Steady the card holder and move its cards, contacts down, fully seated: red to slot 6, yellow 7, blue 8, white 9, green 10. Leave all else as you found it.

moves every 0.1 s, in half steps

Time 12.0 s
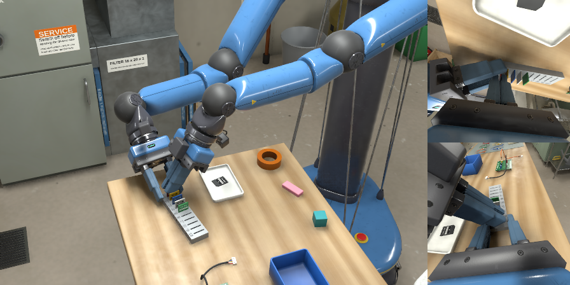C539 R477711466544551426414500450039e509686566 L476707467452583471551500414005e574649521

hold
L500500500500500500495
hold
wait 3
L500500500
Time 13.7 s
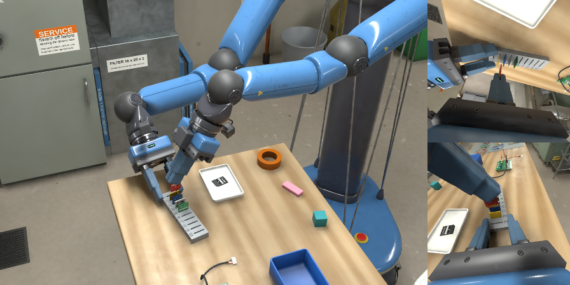C539 R477711467544551426414500449039e509686566 L480696461452583471551500414001e577651518

L533508445
L523518461
L513526479
L504528493
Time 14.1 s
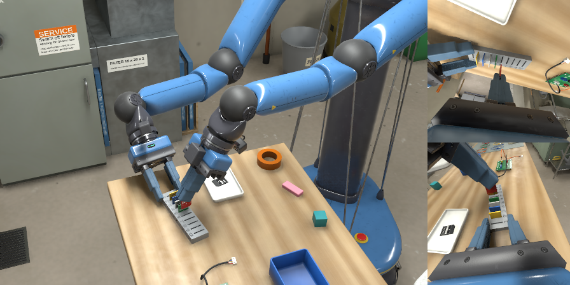C539 R477711467544551426414500449039e509686566 L485700452452583471551500414001e579651513

L500524500
L500516500
L500514500
L500510500
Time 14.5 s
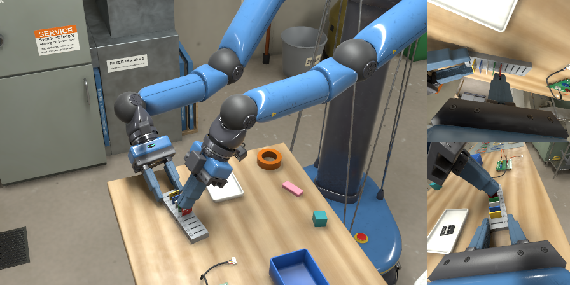C539 R477711467544551426414500449039e509686566 L485704452452583471551500414001e579650513

hold
hold
hold
L500508500
